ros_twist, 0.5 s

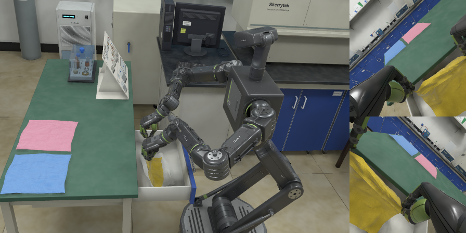R 479 -93 823, 4 1 -100, 99 10 4, 0, tips 16 33 124, 23 45 124, 7 46 125, -10 43 56, -22 42 51. L 485 118 868, 6 -1 -100, -99 13 -6, 0, tips 14 -42 124, 26 -46 124, 7 -47 126, -10 -43 56, -22 -42 51. Base. Camera 626 1366 1918, -16 -82 -55, -99 13 9

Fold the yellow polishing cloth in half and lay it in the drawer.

right_twist: {linear: {x: 0.010, y: 0.005, z: -0.054}, angular: {x: 0.00, y: -0.03, z: 0.00}}
right_gripper: {position: 0.000}
right_thumb: {thumb_x: 0.000, thumb_y: 0.000, thumb_z: 0.000}
right_index: {index_x: 0.000, index_y: 0.000, index_z: 0.000}
right_middle: {middle_x: 0.000, middle_y: 0.000, middle_z: 0.000}
right_ring: {ring_x: 0.000, ring_y: 0.000, ring_z: 0.000}
right_little: {little_x: 0.000, little_y: 0.000, little_z: 0.000}
left_twist: {linear: {x: 0.014, y: 0.003, z: -0.057}, angular: {x: -0.01, y: -0.02, z: 0.00}}
left_gripper: {position: 0.000}
left_thumb: {thumb_x: 0.000, thumb_y: 0.000, thumb_z: 0.000}
left_index: {index_x: 0.000, index_y: 0.000, index_z: 0.000}
left_middle: {middle_x: 0.000, middle_y: 0.000, middle_z: 0.000}
left_ring: {ring_x: 0.000, ring_y: 0.000, ring_z: 0.000}
left_little: {little_x: 0.000, little_y: 0.000, little_z: 0.000}
cmd_vel: {linear: {x: 0.000, y: 0.000}, angular: {z: 0.000}}
